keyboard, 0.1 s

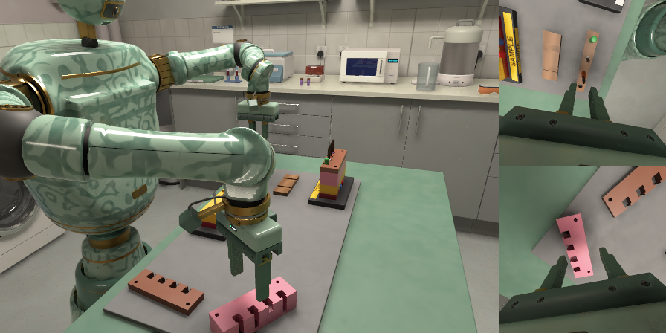R -14 383 441, -1 100 0, -57 -1 82, 61. L 16 338 976, 0 100 0, -92 0 39, 24. Base. Camera 468, -1 39 92, 100 3 0

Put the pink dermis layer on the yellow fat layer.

R> f1 s2
